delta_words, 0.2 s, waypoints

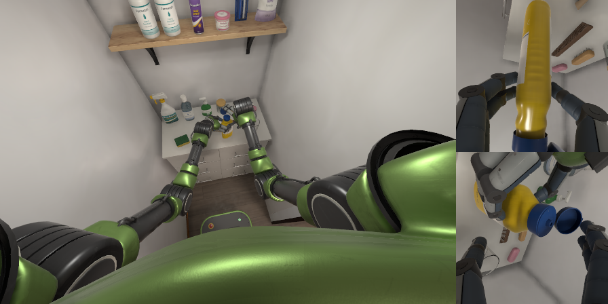R 24 707 586, -36 68 64, -55 -71 45, 126, tips 0 -75 146, 12 74 146, -12 74 147. L -10 765 577, 65 66 37, -50 0 87, 37, tips 0 29 145, 12 -25 146, -12 -25 146. Camera 961, 0 89 45, 100 0 0

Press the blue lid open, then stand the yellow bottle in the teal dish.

R right 2 up 2 near 3 ccw 1 tipleft 1t500500500i500500500m500500500 L left 3 up 1 away 1 tipaway 0 close 15t500476492i500517495m500517495
